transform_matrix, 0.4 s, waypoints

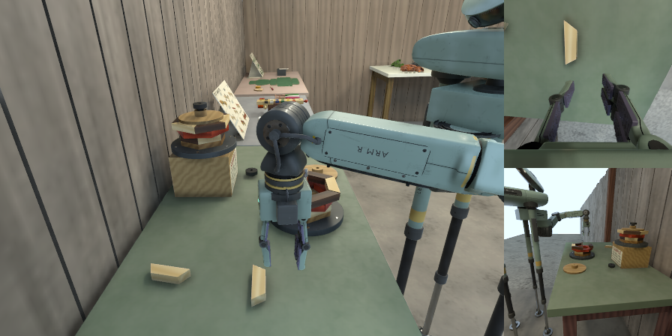R 699 -17 144, 0 0 -100, -90 43 0, 47. Base. Camera 949 362 531, -41 -81 -42, -88 47 -4
matrix: -0.434 -0.901 0.004 0.699 -0.901 0.434 0.000 -0.017 -0.002 -0.003 -1.000 0.144; gripper: 0.047
base: 0.000 0.000 0.000

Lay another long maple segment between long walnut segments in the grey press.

matrix: -0.495 -0.869 0.004 0.712 -0.869 0.495 0.000 -0.095 -0.002 -0.004 -1.000 0.049
